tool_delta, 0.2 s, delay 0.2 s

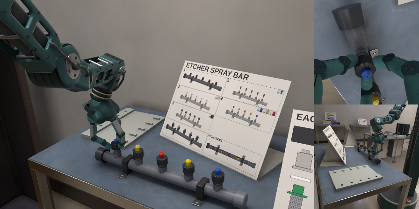R -156 465 872, 24 97 5, 94 -25 22, 26, tips 0 -23 152, 16 9 151, -19 11 152. Base. Camera 556, -2 37 93, 100 6 0

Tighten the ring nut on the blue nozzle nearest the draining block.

R499499499501473608485t500518492i479489487m525486485 B500500500
